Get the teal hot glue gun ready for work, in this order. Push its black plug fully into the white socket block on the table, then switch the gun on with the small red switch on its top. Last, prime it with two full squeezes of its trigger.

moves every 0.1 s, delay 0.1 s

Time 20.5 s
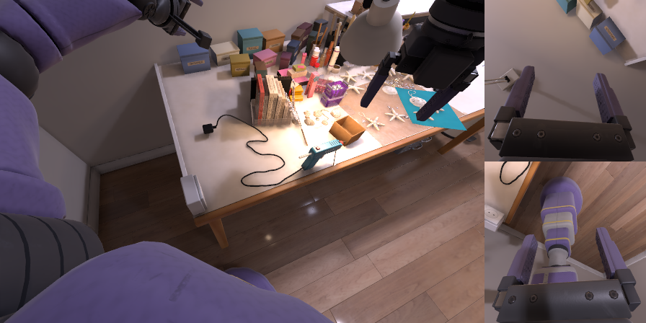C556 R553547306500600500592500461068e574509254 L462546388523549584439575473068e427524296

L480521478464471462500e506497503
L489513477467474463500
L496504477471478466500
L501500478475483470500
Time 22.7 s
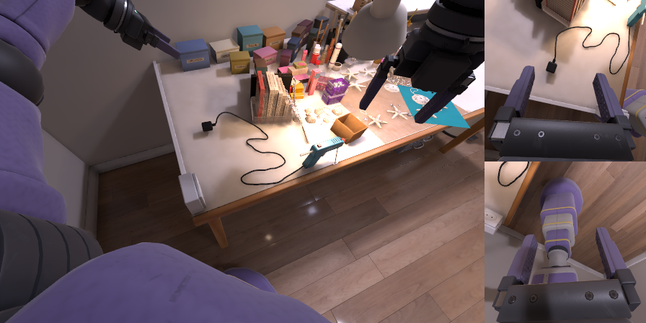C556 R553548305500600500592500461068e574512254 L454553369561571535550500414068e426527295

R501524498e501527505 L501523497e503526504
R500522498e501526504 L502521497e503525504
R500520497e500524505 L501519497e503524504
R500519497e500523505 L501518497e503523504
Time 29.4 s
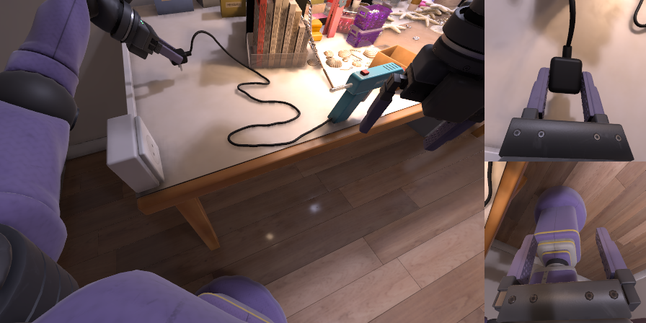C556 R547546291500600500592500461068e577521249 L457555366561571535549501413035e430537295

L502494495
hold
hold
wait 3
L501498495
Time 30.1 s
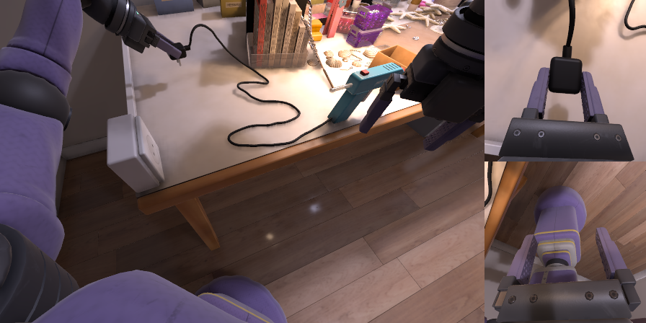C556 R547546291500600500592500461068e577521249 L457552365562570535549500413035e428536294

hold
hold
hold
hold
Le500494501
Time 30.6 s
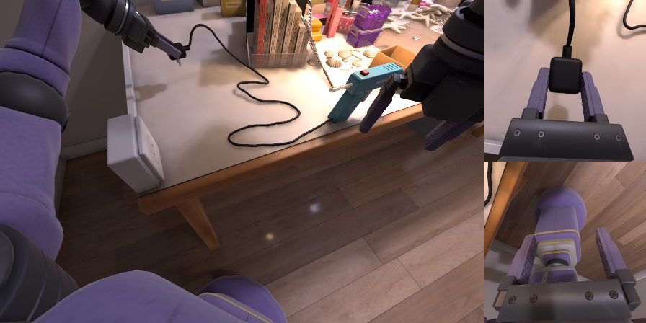C556 R547546291500600500592500461068e577521249 L457552364562570535549500413035e427536293

Le497490499
Le498490499
Le500490501
Le500489500
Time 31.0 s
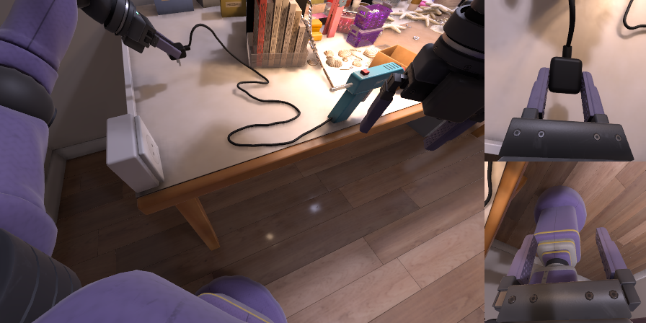C556 R547546291500600500592500461068e577520249 L457552364562570535549500413035e425533292

Le501490501
Le502491501
Le502491500
Le503490502
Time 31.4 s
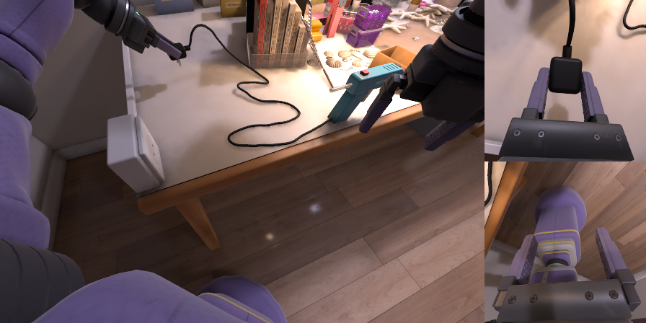C556 R547546291500600500592500461068e577521249 L457552364562570535549500413035e424529291

Le504490503
Le504491503
Re499501502 L501498496e505491502
Re498501503 L505494487497501506500e503487500
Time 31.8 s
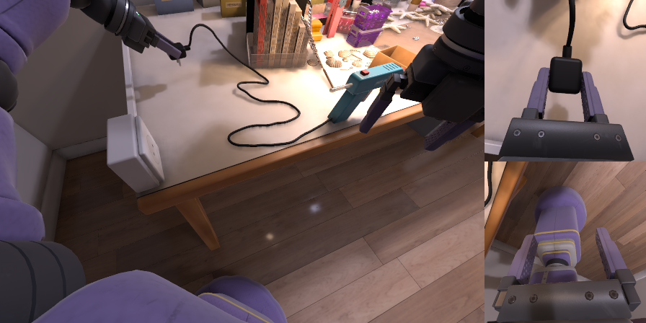C556 R547546291500600500592500461068e577521249 L457552364562570535549500413035e423524291

L509490476493502514500
L512491465489503521500
L514493457485504526500
L514497454484504529500
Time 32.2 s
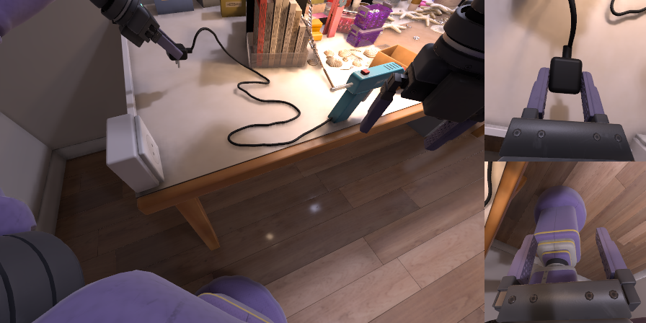C556 R547545291500600500592500461068e577520249 L461549355548584526547501412035e422517288

L514500453485503530500
L514500450486502530500
L513500448486502530500e527480507
L512499448486502530500e531480507
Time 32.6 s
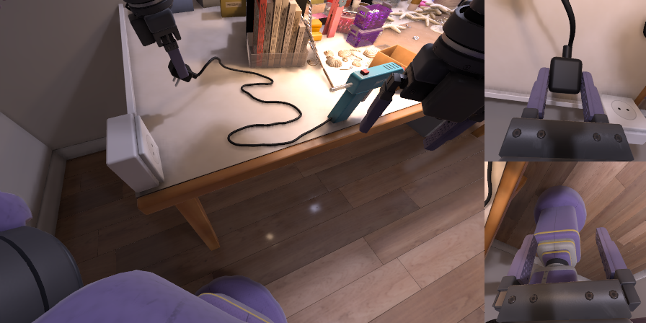C556 R547546291500600500592500461068e577520249 L467549335507600504543501410035e427509289

L510499447486502530500e534484508
L508509450486502530500e536492510
L506519454487502528500e539498511
L504523464489501523500e535505511
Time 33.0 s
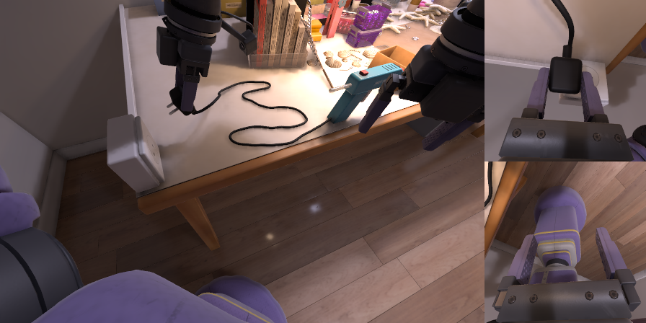C556 R547546291500600500592500461068e577521249 L471551313462591485540502408035e440502292

L502522474491500516500e528510510
L496515483494500509500
L491506490
L493501494
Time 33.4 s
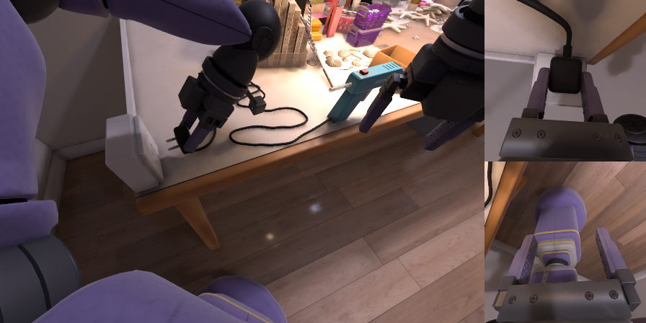C556 R547546291500600500592500461068e576520249 L471560301439575475539500408035e450503295

hold
hold
hold
hold
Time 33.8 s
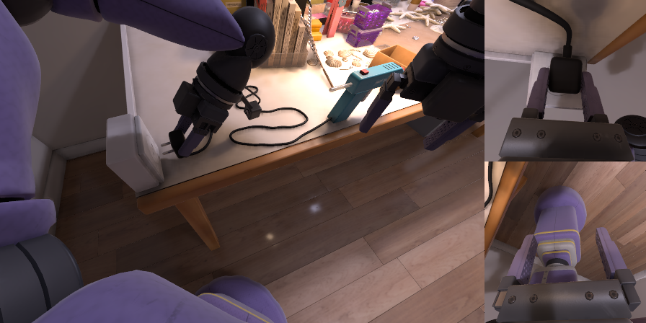C556 R547546291500600500592500461068e577520249 L469560300439575474539500408035e448504295

L499499500
L498499501
L498500500
hold
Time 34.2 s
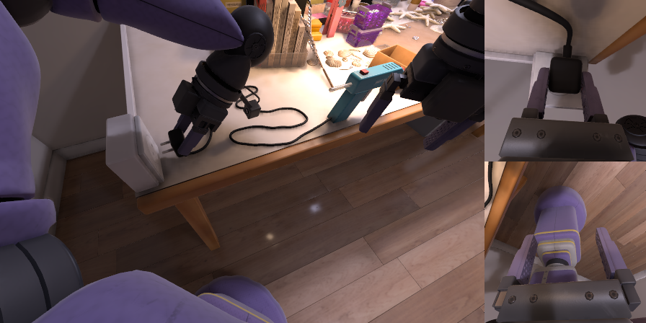C556 R547546291500600500592500461068e577520249 L469560301439575474539500408035e448504295

hold
L497499498
L495500497499501501500
L494500497
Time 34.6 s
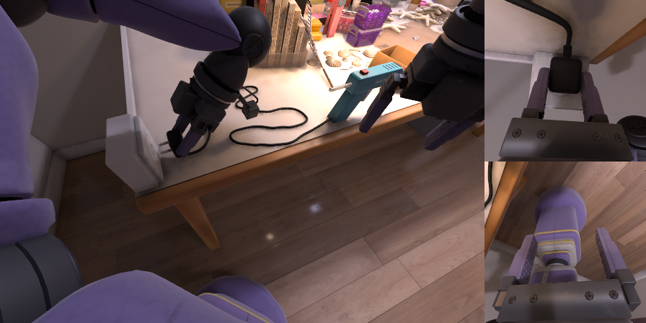C556 R547546291500600500592500461068e577520249 L468560300439575474538500408035e447504295

L494499497
L494499497
L495499497
L495499496
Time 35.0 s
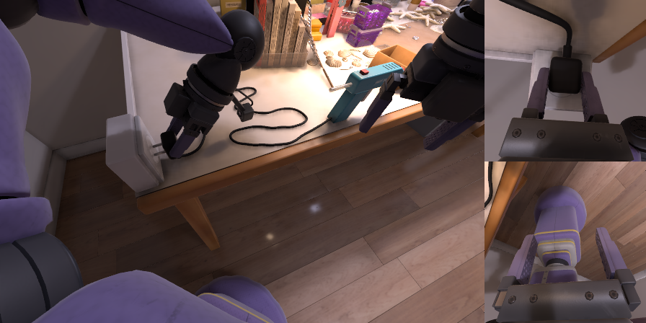C556 R547546291500600500592500461068e577520249 L466560300438575474538499407035e445504295

L494499496
L494500496
hold
hold
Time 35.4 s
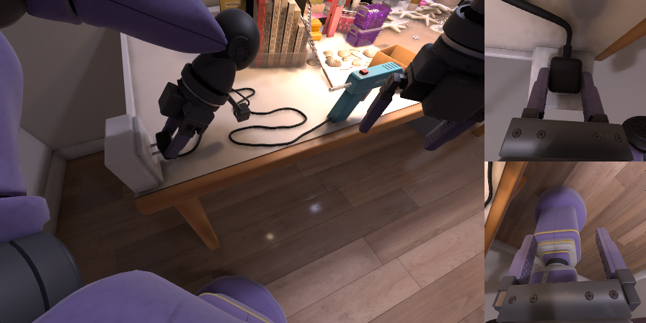C556 R547545291500600500592500461068e577520249 L464560299438574475537500407035e443504294

hold
L495501496
L492501494
L489501493
L489501493
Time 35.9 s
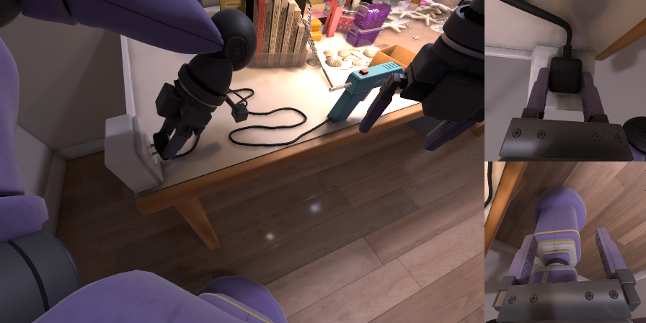C556 R547546291500600500592500461068e576520249 L463560299438574475537500407035e442504293

L489501493
L487501492
L486501492
L486501492
